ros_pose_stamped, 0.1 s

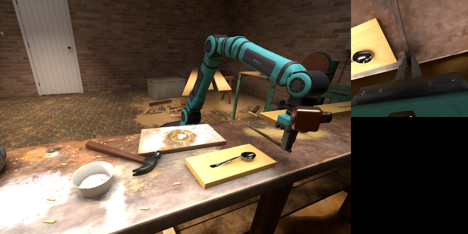R 875 -38 69, 1 0 -100, 6 100 0, 11. Camera 1213 -617 393, -85 35 -39, 37 93 4
pose: {position: {x: 0.8748, y: -0.0377, z: 0.0694}, orientation: {x: 0.030, y: 1.000, z: -0.001, w: 0.003}}
gripper: {position: 0.0112}

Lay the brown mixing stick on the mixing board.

pose: {position: {x: 0.8527, y: -0.0876, z: 0.0872}, orientation: {x: 0.060, y: 0.998, z: 0.002, w: 0.000}}
gripper: {position: 0.0000}
